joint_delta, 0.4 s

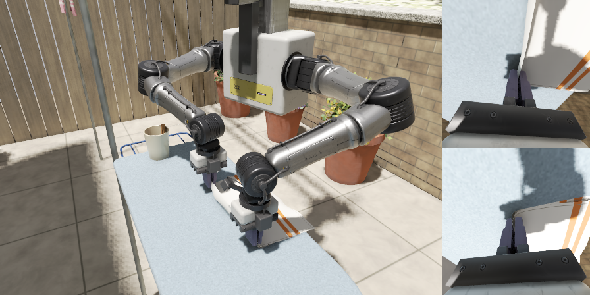R joints 91 -7 -103 80 93 -78 16, 457 159 908, 0 0 -100, -95 32 0, 2. L joints 104 57 -122 92 97 -70 103, 540 400 907, 0 0 -100, -95 32 0, 2. Torso joints 293. Base. Camera 974 744 1444, -61 -63 -48, -71 71 -2

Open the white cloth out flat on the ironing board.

R499501501494500499493524 L497494502492503500498524 B500500500
